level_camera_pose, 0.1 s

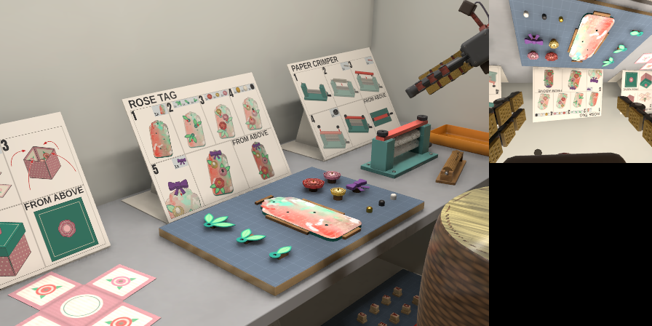R 346 274 1173, -71 62 32, -48 -9 -87, 132. Camera 582, 0 34 94, 100 1 0
R587568543429562532452491413132

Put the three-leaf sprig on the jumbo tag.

R584575541433571525463498407132
